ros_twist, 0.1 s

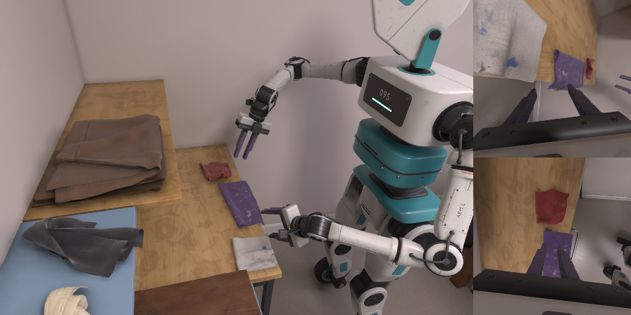R 528 -237 911, 34 5 -94, -94 -5 -34, 29. L 471 15 772, 30 -73 -61, 24 -57 79, 81. Base. Camera 764 756 1575, -18 -81 -55, -98 20 3

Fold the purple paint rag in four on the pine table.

right_twist: {linear: {x: 0.000, y: 0.000, z: 0.000}, angular: {x: 0.00, y: 0.00, z: 0.00}}
right_gripper: {position: 0.029}
left_twist: {linear: {x: 0.020, y: -0.051, z: -0.033}, angular: {x: 0.00, y: 0.00, z: 0.00}}
left_gripper: {position: 0.089}
cmd_vel: {linear: {x: 0.000, y: 0.000}, angular: {z: 0.00}}
